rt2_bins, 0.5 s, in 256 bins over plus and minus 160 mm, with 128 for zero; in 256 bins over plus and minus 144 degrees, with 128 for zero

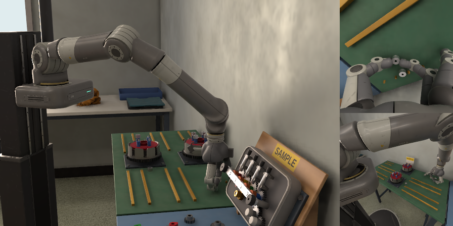R 729 -17 13, 0 0 -100, 7 100 0, 14, tips 0 -21 158, 30 114 165, 0 17 160, -30 115 165. Base. Camera 1012 -1365 594, -31 93 -22, 95 32 -1

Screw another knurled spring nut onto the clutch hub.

0 127 129 140 128 128 129 255 128 128 128 128 121 132 128 128 128 128 120 132 128 128 128
